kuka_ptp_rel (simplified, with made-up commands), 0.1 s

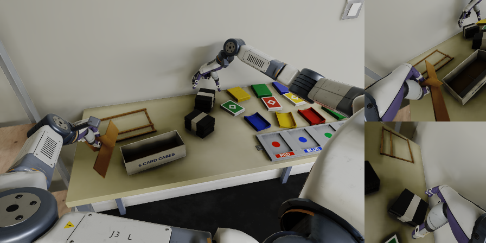R joints 66 33 -42 50 69 -68 -28, 742 -323 85, 0 0 -100, 86 52 0, 96, tips 15 -12 123, 24 106 124, 7 106 125, -10 40 66, -22 40 59. L joints 99 44 -115 70 133 -36 -24, 694 226 122, -2 -27 -96, -84 53 -13, 0, tips 16 -41 124, 16 -53 125, 7 -45 63, -10 -43 56, -22 -42 51. Torso joints 685. Base. Camera 69 378 671, 60 -49 -63, -65 -76 -3

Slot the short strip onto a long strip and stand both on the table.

R: PTP_REL {A1 -0.07, A2 0.00, A3 -0.01, A4 0.05, A5 -0.03, A6 0.06, A7 0.03}
L: PTP_REL {A1 0.12, A2 0.12, A3 -1.47, A4 -0.10, A5 -0.71, A6 1.68, A7 3.33}
